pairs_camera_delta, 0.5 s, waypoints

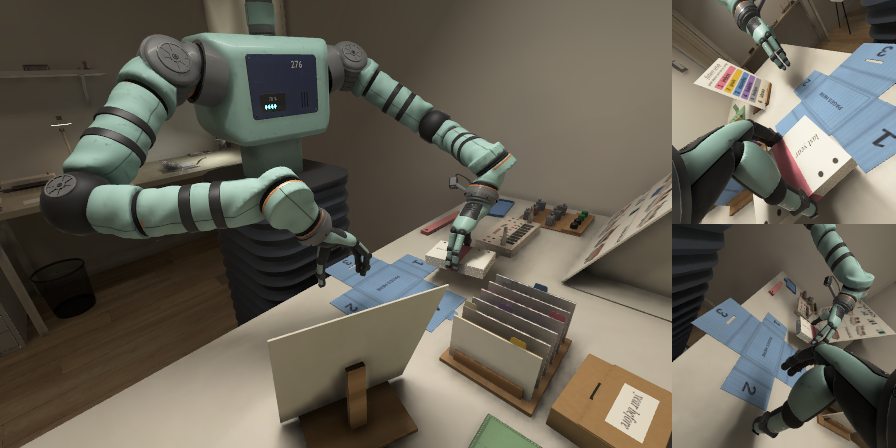R 11 95 589, 5 91 41, 88 -23 40, 68, tips 13 -1 105, 18 79 105, 4 80 105. L 264 65 675, 6 91 41, 64 -35 68, 79, tips 12 6 104, 18 -87 105, 3 -84 106. Base. Camera 422, -6 -91 -41

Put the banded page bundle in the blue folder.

R: position x=+0 y=+0 z=+0 grip=+1 thumb thumb_x=+0 thumb_y=-1 thumb_z=+0 index index_x=+0 index_y=+0 index_z=+0 middle middle_x=+0 middle_y=+0 middle_z=+0 | L: position x=-58 y=+4 z=+3 rotation rx=+2.0 ry=+29.2 rz=+13.5 grip=-15 thumb thumb_x=+0 thumb_y=-26 thumb_z=+1 index index_x=-1 index_y=+14 index_z=+3 middle middle_x=+0 middle_y=+11 middle_z=+0 | base forward=+0 left=+0 turn_left=+0.0
